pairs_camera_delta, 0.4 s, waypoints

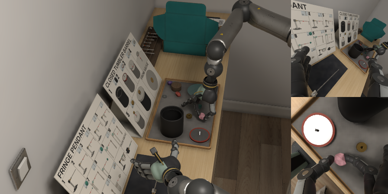R 249 79 1778, -12 84 53, -67 -47 58, 21, tips 0 -20 144, 23 96 135, 0 18 146, -23 96 135. L 34 193 1346, -28 -28 92, 85 -52 10, 126, tips 0 76 145, 23 -74 147, 0 -74 147, -23 -74 147. Base. Camera 1249, -3 -77 -64

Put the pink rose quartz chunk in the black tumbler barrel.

R: position x=-29 y=-57 z=-59 rotation rx=-1.6 ry=+2.0 rz=+8.0 grip=-15 thumb thumb_x=+0 thumb_y=+12 thumb_z=-5 index index_x=+0 index_y=-9 index_z=+5 middle middle_x=+0 middle_y=-17 middle_z=-7 ring ring_x=+0 ring_y=-9 ring_z=+5 | L: position x=+1 y=+0 z=+0 rotation rx=+0.0 ry=-0.1 rz=+0.1 | base forward=+0 left=+0 turn_left=+0.0
